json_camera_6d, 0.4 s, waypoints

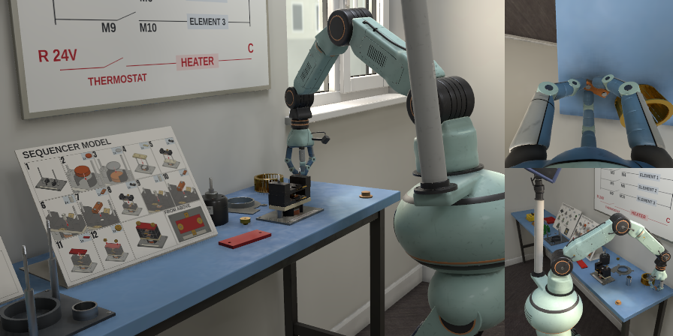R 162 15 2024, 4 98 19, -85 13 -51, 13, tips 0 -13 145, 13 7 145, -13 7 145. Base. Camera 445, -4 -98 -19
{"arm": {"position": [0.162, 0.015, 2.024], "rotation": [0.530, 0.145, -0.836, -0.847, 0.134, -0.514], "gripper": 0.013, "thumb": [0.000, -0.013, 0.145], "index": [0.013, 0.007, 0.145], "middle": [-0.013, 0.007, 0.145]}, "base": [0.000, 0.000, 0.000]}

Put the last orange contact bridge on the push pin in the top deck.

{"arm": {"position": [0.144, -0.028, 1.887], "rotation": [0.092, 0.188, -0.978, -0.992, 0.097, -0.075], "gripper": 0.000, "thumb": [0.000, 0.000, 0.138], "index": [-0.005, -0.002, 0.134], "middle": [0.006, -0.001, 0.134]}, "base": [0.000, 0.000, 0.000]}
